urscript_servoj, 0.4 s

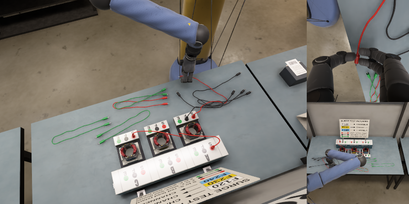R joints 84 52 -112 123 -75 -19 165, 548 -310 42, 0 -9 -100, 100 -7 0, 5, tips 0 -16 159, 15 10 160, -15 12 160. Torso joints 862. Base. Camera 1185 -543 992, -46 2 -89, 14 99 -5
servoj([1.4678, 0.9070, -1.9603, 2.1518, -1.3007, -0.3403, 2.8764])
rq_move(247)
set_thumb([0.000, -0.016, 0.159])
set_index([0.015, 0.010, 0.160])
set_middle([-0.015, 0.012, 0.160])
set_torso([0.862])
set_base([0.000, 0.000, 0.0000])

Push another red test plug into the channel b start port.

servoj([1.4845, 1.0761, -1.8710, 2.2263, -1.1727, -0.2981, 2.8624])
rq_move(255)
set_thumb([0.000, -0.013, 0.157])
set_index([0.015, 0.007, 0.159])
set_middle([-0.015, 0.010, 0.159])
set_base([0.000, 0.000, 0.0001])
